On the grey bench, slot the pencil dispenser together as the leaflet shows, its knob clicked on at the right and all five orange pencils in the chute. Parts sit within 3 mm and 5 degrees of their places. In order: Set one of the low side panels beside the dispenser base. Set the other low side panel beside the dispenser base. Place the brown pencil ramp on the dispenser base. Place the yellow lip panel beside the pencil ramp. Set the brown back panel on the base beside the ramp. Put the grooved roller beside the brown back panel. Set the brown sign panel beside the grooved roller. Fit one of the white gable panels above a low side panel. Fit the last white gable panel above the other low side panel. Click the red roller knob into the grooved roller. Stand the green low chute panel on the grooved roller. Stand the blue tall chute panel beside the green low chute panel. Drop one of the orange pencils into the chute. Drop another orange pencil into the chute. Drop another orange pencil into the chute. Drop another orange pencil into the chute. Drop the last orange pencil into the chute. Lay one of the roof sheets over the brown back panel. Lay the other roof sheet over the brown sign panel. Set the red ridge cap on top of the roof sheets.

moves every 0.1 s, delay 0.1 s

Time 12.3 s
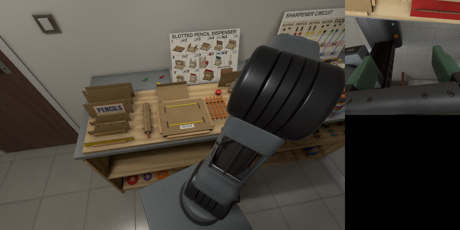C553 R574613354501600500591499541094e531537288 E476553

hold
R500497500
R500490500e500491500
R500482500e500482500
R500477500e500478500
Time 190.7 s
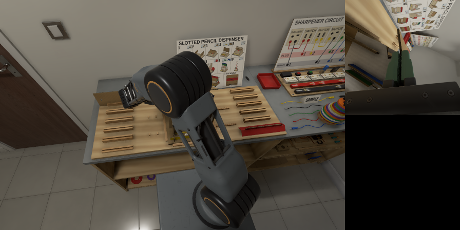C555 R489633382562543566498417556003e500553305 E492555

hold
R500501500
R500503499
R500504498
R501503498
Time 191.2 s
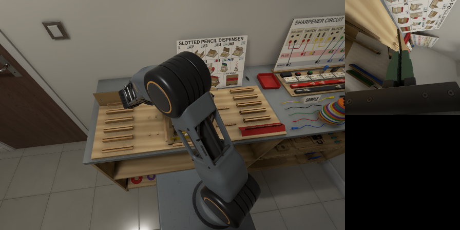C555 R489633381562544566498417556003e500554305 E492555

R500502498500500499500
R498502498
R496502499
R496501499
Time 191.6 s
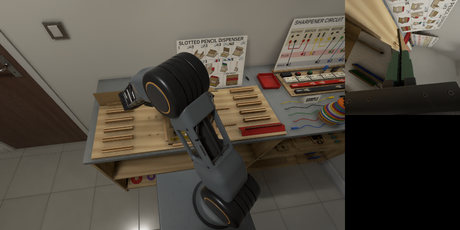C555 R488635380562543566498417556003e499554305 E492555

R497502498500499500500
R499503498
R500503498500500501500
R501503498
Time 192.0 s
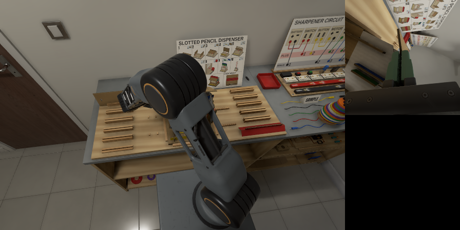C555 R487635380562542566496417556003e498555305 E492555

R502503498
R502502499
R503501500499501502500
R504502500
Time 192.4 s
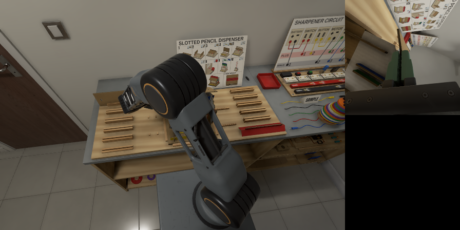C555 R488636379562542566496417556003e498555305 E492555

R504502500
R505502500
hold
R502501500500500500500
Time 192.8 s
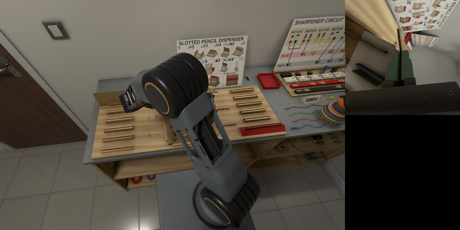C555 R489636379562543566497418557003e499554305 E492555

R500502499500499499500
R499503498
R498504497500499499500
R498505497500499498500
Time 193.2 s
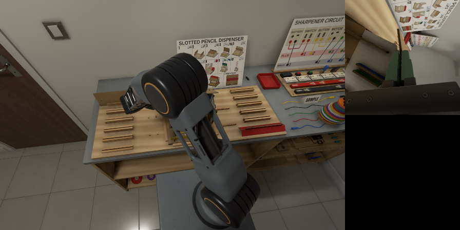C555 R489637379562542566496417556003e498555305 E492555

R499505497500499499500
R500503498500499499500
hold
R500501499
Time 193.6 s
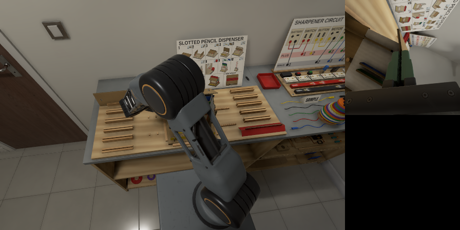C555 R489639378562540568493417556003e497555306 E492555

R500501500
hold
hold
R500501500500500500510
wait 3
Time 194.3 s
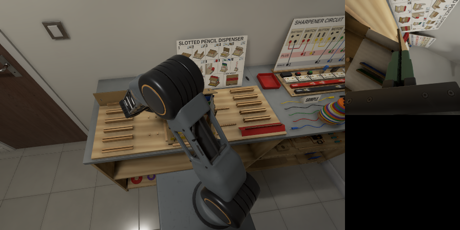C555 R488639378562540568492417556003e497556306 E492555

hold
hold
R498500500
R494500499
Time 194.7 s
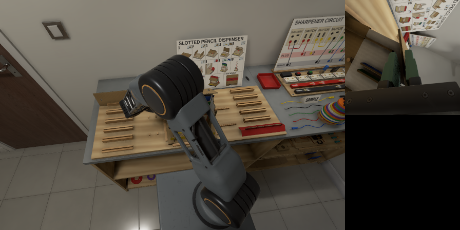C555 R488639378562540568493417556013e497556306 E492555

R490500499500501501507
R485501499500503502500
R484503500499507505500
R487506502498512508500
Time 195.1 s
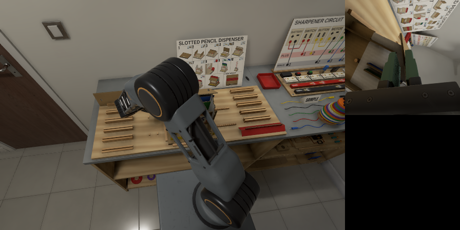C555 R483639377563542565497417556013e495557306 E492555

R491508504498515510500
R494509506497518512500
R496509506497520513500
R497509506498520513500
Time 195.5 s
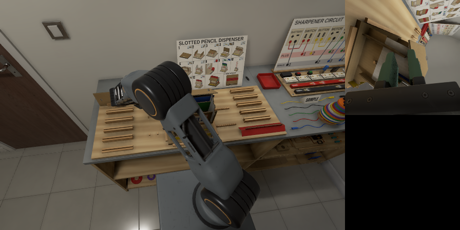C555 R480643379569555547524421557020e492562310 E492555

R496510506498520513500
R495510506498520513500
R495509506498520513500
R495509506498520513500
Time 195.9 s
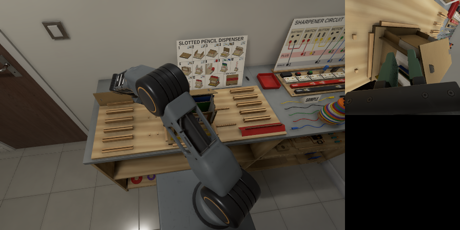C555 R478647381567570524555431547020e492568316 E492555

R494509506499521512500
R494509506499521512500
R494509506499520512500
R494508506499520512500
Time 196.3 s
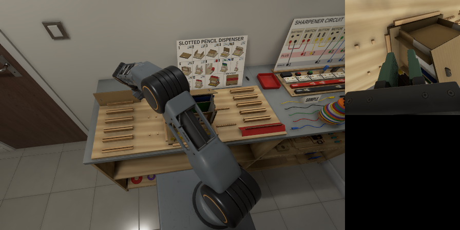C555 R475651384557582502578444527020e493574322 E492555

R494508507498521512500
R493509507498521512500
R493509507499521512500
R493508506499521511500
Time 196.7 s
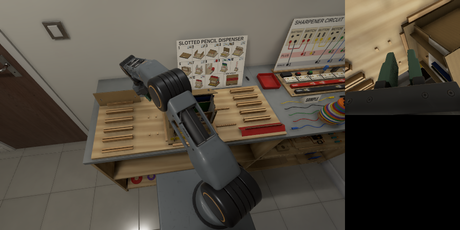C555 R472655387539591485592460502020e495580328 E492555

R493508507498521511500
R493508508498521511500
R493508508498521511500
R492507507498521511500
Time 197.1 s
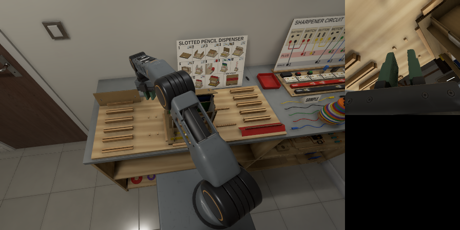C555 R469658390517595473593475472020e499586333 E492555

R492507508498521512500
R492508508498522512500
R493507509498521511500
R493506509498521511500
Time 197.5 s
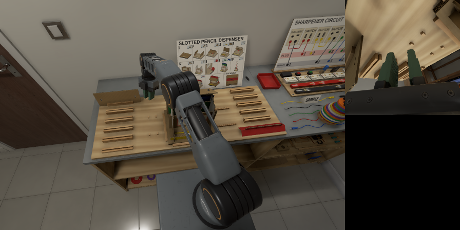C555 R465661393491594468582489444020e503589336 E492555

R492507509497521511500
R492507509497521511500
R492507509497521512500
R493506510497521512500
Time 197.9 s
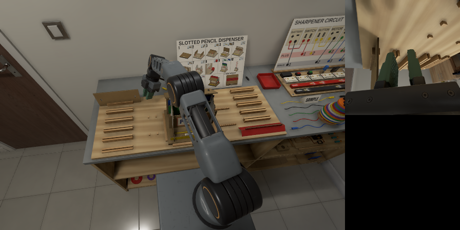C555 R461664397466589471562498421020e507590338 E492555

R493506510496520512500
R493506510496520512500
R493506510496519511500
R494505509497518511500
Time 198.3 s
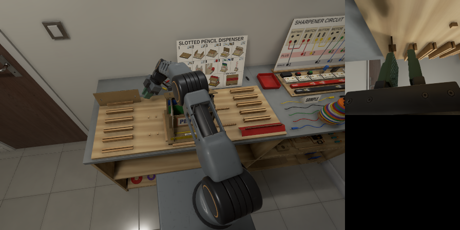C555 R458667402443579480535502406020e511591340 E492555

R495504508498515509500
R497502505498510506500
R498501503499506503500
hold
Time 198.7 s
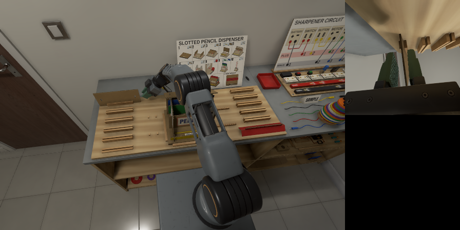C555 R456669404431571489516501401020e512591341 E492555

R500500500500501501500
hold
hold
R496500499
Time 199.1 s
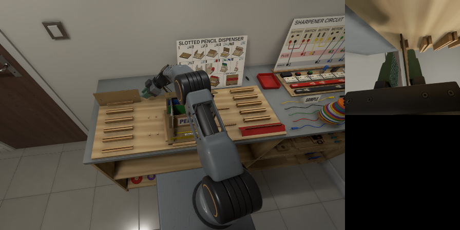C555 R456669405430571490514501401020e513591340 E492555

R491501499
R486503498
R483504498500500500480
R485503498
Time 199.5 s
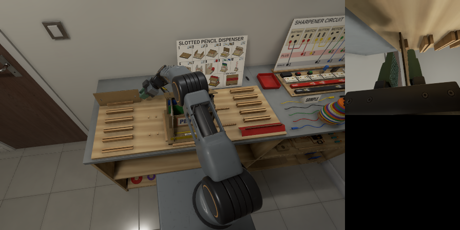C555 R452670404430571490515501401020e511592340 E492555

R490502498
hold
hold
hold
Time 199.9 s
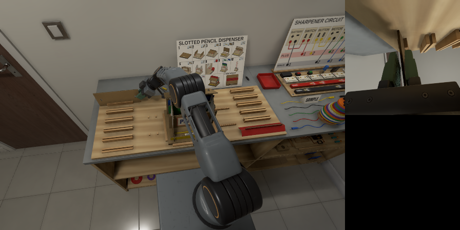C555 R448670403430571490515501401008e509593340 E492555

hold
hold
hold
R500495500
R500490500
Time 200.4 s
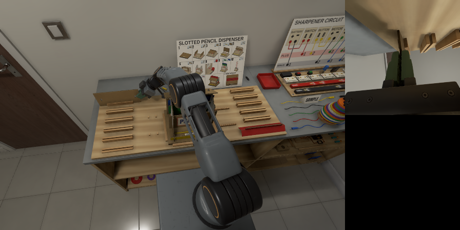C555 R448670403430571490514501401003e509593340 E492555

R500480500499500500500
R500470500498500500500
R500459499495500499500
R500451498493500499500
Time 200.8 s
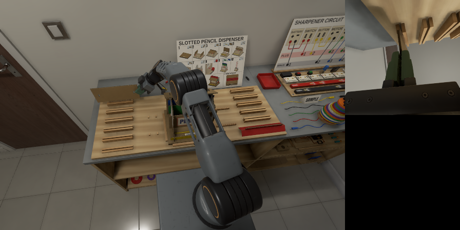C555 R448660403430571489514499401003e509588338 E492555

R501444499492500499500
R501441499490500498500
R502442498490501498500
R504445497490501499500
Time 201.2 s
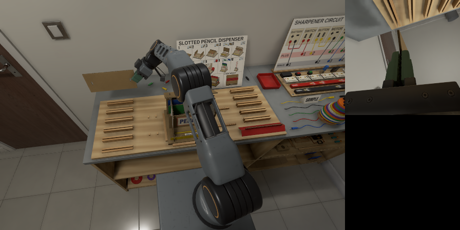C555 R448635402432571480513485402003e510581336 E492555

R513454493490500499500
R524466488490500499500
R536481482490500499500
R546491477490500498500
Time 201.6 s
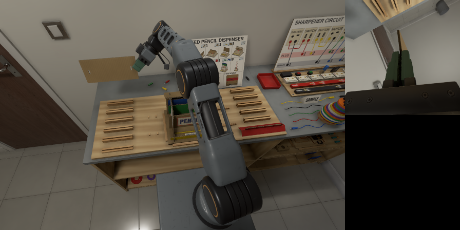C555 R456617398433569471512471405003e514575334 E492555

R552498475490500498500
R554500474489500498500
R555500473489500498500
R555500473490500498500
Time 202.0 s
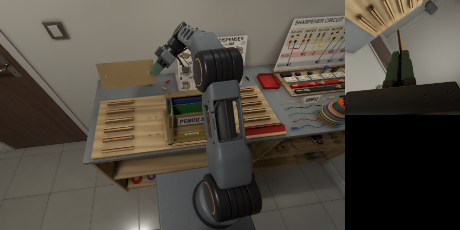C555 R479616388435565461510456411003e524563328 E492555

R554500473490500499500
R555501473490500499500
R555501474490500498500
R555500474490500498500
